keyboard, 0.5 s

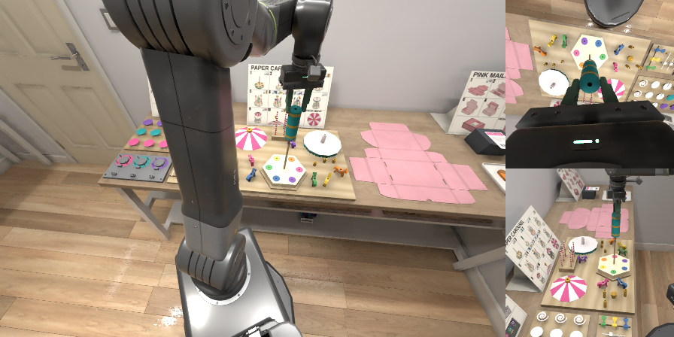R 133 343 527, 0 100 0, -99 0 -13, 39. Camera 685, 0 77 64, 100 0 0

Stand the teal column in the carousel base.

> f23 x4
